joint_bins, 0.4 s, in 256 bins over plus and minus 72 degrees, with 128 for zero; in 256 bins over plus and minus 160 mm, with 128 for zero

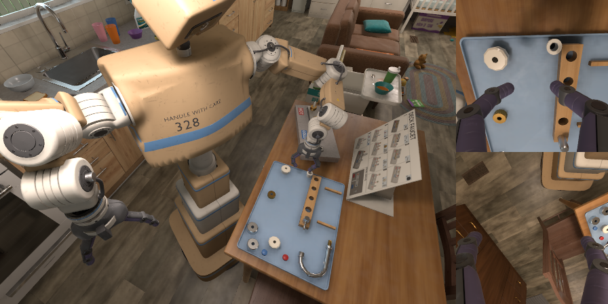R joints 150 49 -129 127 -77 34 69, 296 -337 1163, 0 0 -100, 0 100 0, 126, tips 0 -74 146, 0 74 147. L joints 48 62 -72 115 -79 -26 -12, 264 369 862, 0 0 -100, 86 51 1, 47, tips 0 32 146, 0 -31 147. Torso joints 596. Base. Camera 577 -229 1663, -55 35 -76, 56 83 -2

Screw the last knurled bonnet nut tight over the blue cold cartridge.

128 128 128 128 128 128 128 255 128 128 128 128 128 128 151 89 86 124 136 121 175 95 128 128 128 128 128 128 127 128 128 128
